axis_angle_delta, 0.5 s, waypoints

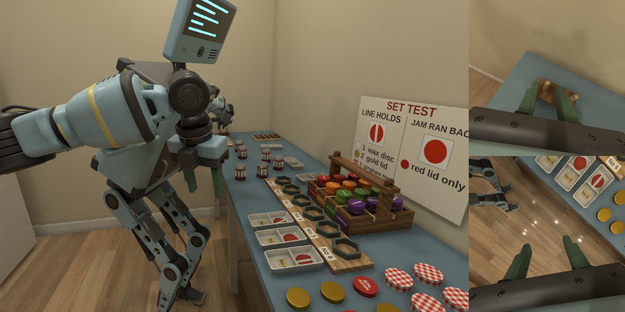R 406 -407 225, 2 19 -98, 99 -10 0, 55. L -85 874 68, -51 49 -70, 70 71 -1, 30. Base. Camera 624 -836 460, -31 89 -32, 94 33 -1

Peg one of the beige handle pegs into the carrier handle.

right position: 0.0 0.0 0.0
left position: -0.5 0.5 -0.9; rotation: 0.33 -0.67 -0.66 0.1
base: 0.0 0.0 0.0
